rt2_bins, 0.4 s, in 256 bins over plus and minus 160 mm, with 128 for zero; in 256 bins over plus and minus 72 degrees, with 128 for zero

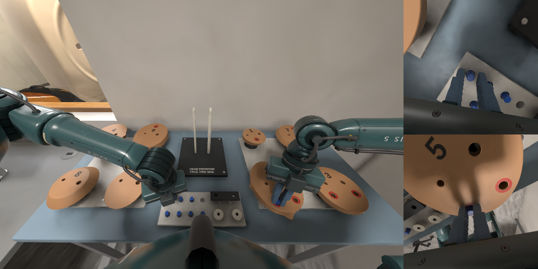R 285 -214 77, -24 9 -97, -35 -94 0, 10. L 315 104 21, 13 5 -99, 34 -94 -1, 20. Base. Head 0 40. Camera 114 0 459, 76 0 -64, 0 -100 0

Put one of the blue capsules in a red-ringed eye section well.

0 128 128 128 128 128 128 197 128 128 128 128 128 128 254 128 128 128 128 128
